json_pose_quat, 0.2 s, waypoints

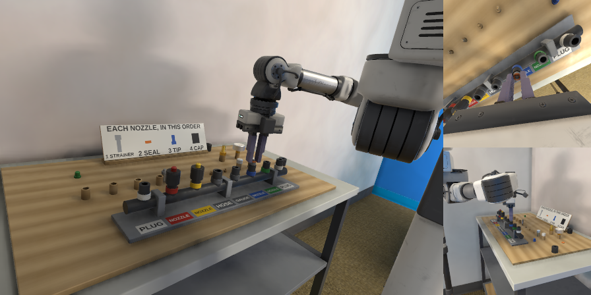R 526 9 111, 0 0 -100, -28 -96 0, 15. Base. Camera 76 496 312, 74 -61 -28, -60 -79 14
{"arm": {"position": [0.526, 0.009, 0.111], "rotation": [0.002, 0.990, -0.140, 0.002], "gripper": 0.015}, "base": [0.000, 0.000, 0.000]}

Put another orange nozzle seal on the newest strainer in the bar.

{"arm": {"gripper": 0.025}}
